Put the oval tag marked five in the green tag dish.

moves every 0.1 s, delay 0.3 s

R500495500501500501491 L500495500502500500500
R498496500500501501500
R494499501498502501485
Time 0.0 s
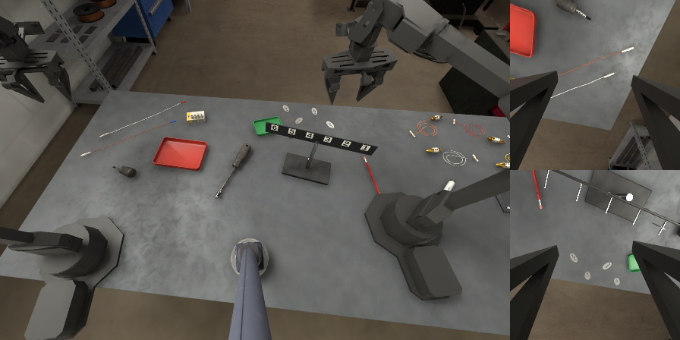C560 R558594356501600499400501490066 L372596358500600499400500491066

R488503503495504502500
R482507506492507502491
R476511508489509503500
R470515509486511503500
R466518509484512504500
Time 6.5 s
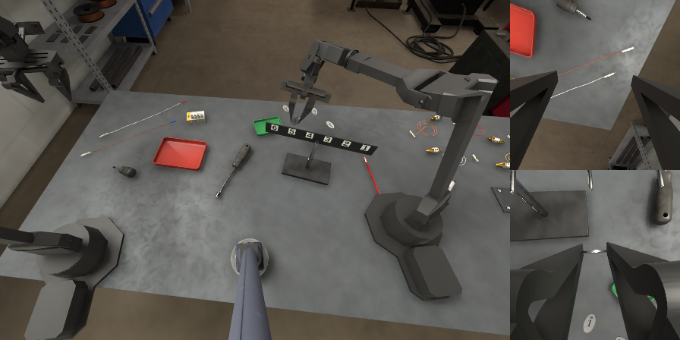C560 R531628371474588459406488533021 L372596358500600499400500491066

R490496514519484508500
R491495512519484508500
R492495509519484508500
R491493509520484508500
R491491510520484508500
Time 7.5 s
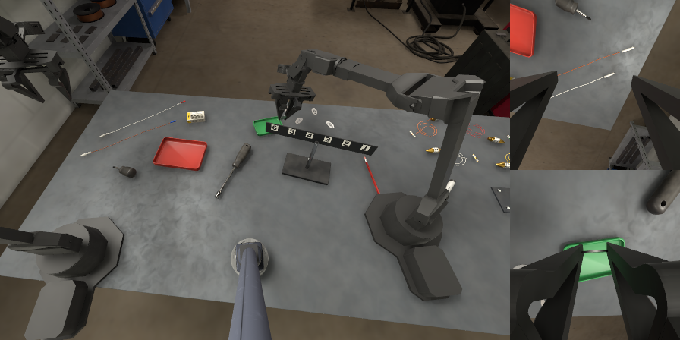C560 R523636382471595487407469479021 L372596358500600499400500491066

R490490511519484509500
R489490511519484509500
R489489511519485509500
R490490511519485509500
R490493512518485509500
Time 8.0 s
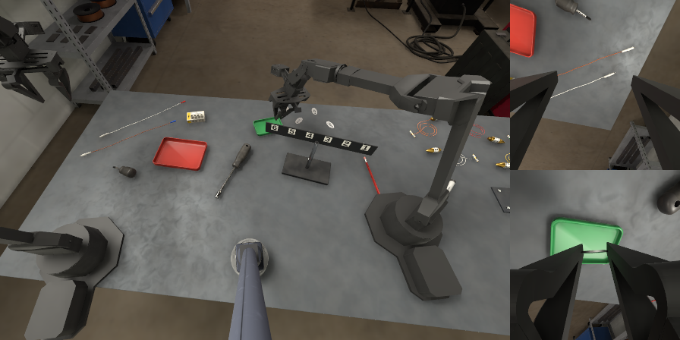C560 R520640387464593503420470449021 L372596358500600499400500491066

R491497512518485508500
R492501513517486508500
R493507513516486507500
R493508513515487507500
R494509512514488506500
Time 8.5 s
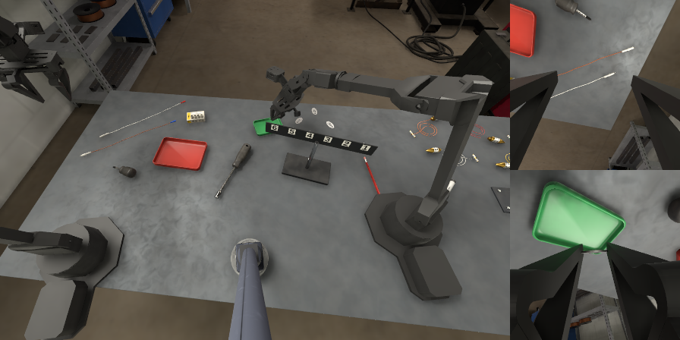C560 R516643391453587513438478425021 L372596358500600499400500491066

R495505510512491506500
R496502508508494505500
R497499506505497504500
hold
hold
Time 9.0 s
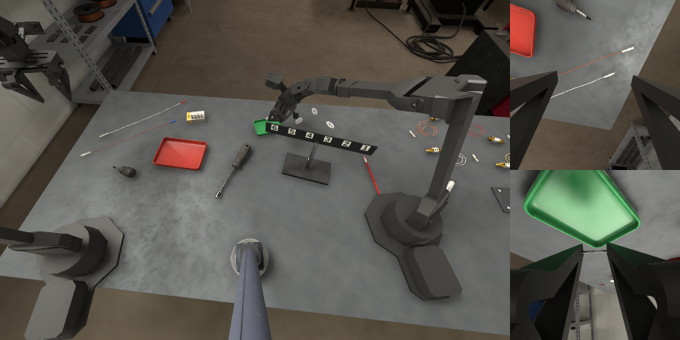C560 R514647395444580520456491411021 L372596358500600499400500491066

R500496502
R500497502
R500501502
R500505502
R499513501
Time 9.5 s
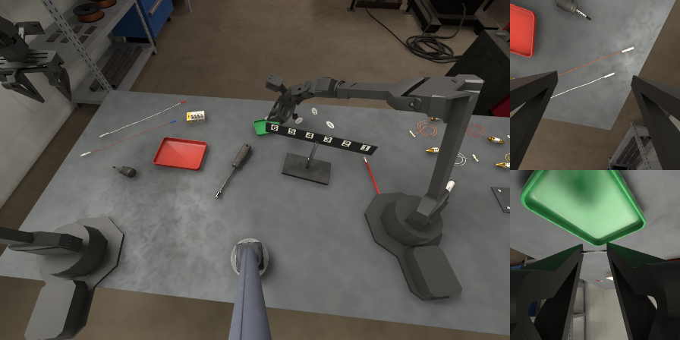C560 R513648396440577521460494408021 L372596358500600499400500491066

R499518500
R498518500
R497515500
R497509500
R497504499
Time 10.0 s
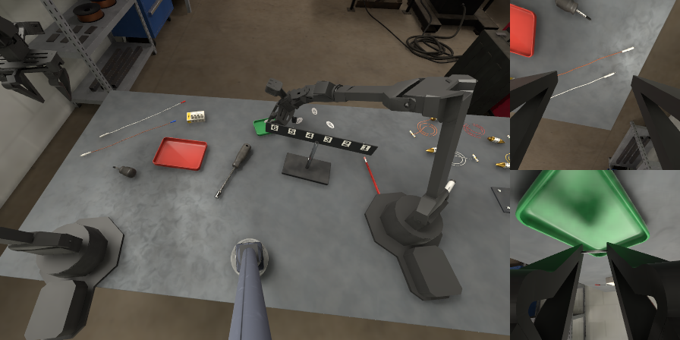C560 R513653396440577521460494408021 L372596358500600499400500491066

hold
R498498500
hold
hold
R498496501500500500510
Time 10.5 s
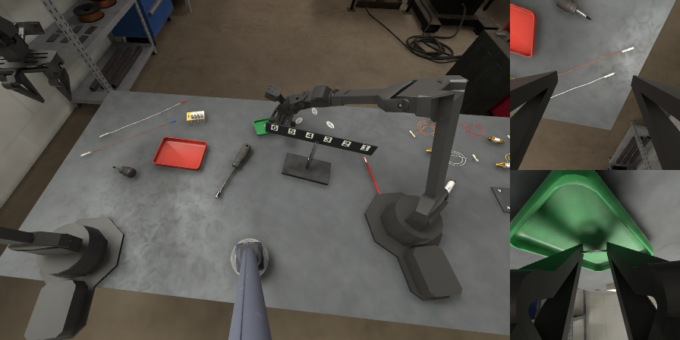C560 R513657395440577521460494409021 L372596358500600499400500491066

R498496501500500500508
hold
R498495501501500501500
R498494501
R498488501
R499480501502500502512
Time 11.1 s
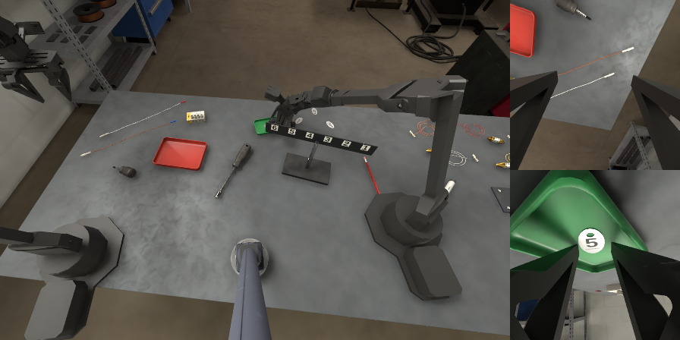C560 R513658395441578521460494409029 L372596358500600499400500491066

R502467501
R505454500503500503523
R511444499
R516441497504500503516
R519443495503500502500
R520445493
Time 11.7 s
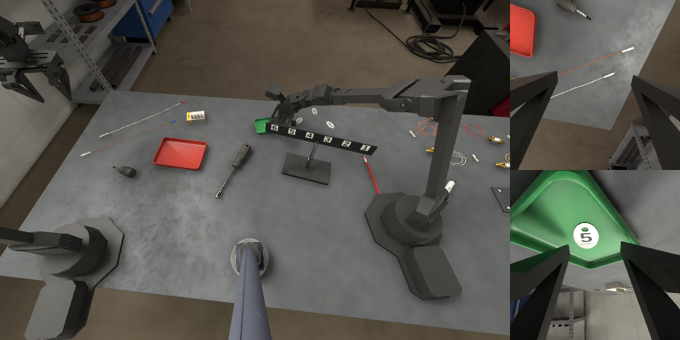C560 R513656395441578520460493409046 L372596358500600499400500491066

R518453493
R515461495
R510472497
hold
hold
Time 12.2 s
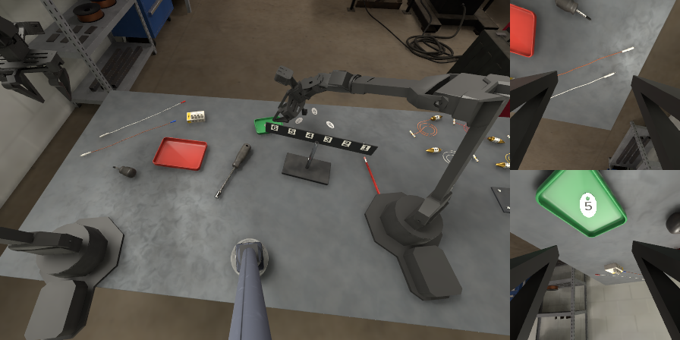C560 R519639393440577521459493409066 L372596358500600499400500491066

hold
hold
hold
hold
hold
